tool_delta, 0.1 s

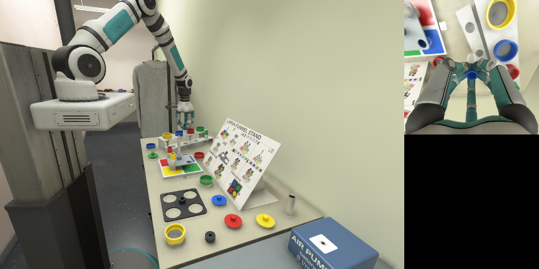R -96 312 1069, 0 100 0, 62 0 78, 19, tips 0 -16 146, 16 -6 145, 11 15 145, -11 15 146, -16 -6 145. Base. Camera 473, 1 32 95, 100 -2 0

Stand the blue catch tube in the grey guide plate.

R467465489500500510485t500508496i488504493m492489493r509489493l512505493 B500500500
